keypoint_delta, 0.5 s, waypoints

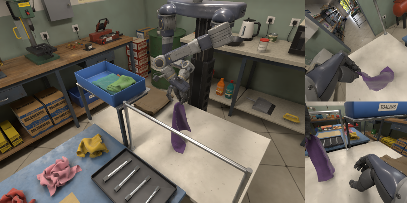R 122 683 967, 8 78 -62, -99 -3 -17, 40, tips 15 19 124, 21 74 125, 4 74 125, -12 74 121, -28 76 109. L 129 571 781, 9 100 -3, -85 9 52, 0, tips 9 -39 125, 22 -49 125, 1 -53 127, -12 -47 121, -27 -49 109. Base. Camera 845, -3 58 81, 100 5 0

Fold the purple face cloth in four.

R540513488470490472460493504t500500500i500500500m500500500r500500500l500500500 L494502519485499504485502504t512457476i496523487m505513492r500500500 B500500500
